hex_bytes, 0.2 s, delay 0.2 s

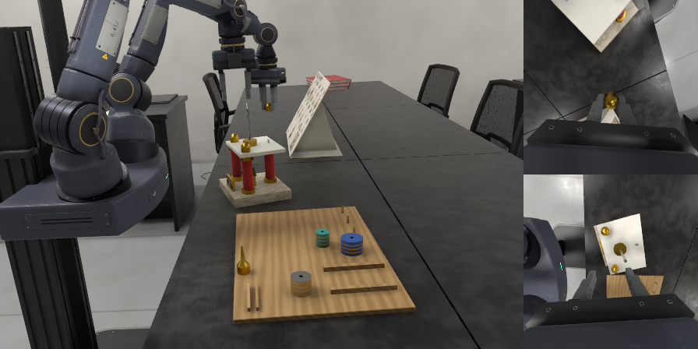R -80 189 1289, 0 100 1, 99 0 14, 54. L 9 264 1518, 1 100 0, -84 0 54, 25. Base. Camera 483, -2 31 95, 100 6 0

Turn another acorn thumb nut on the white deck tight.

6307E685A80681762C824A086CB809800800800D32800800800
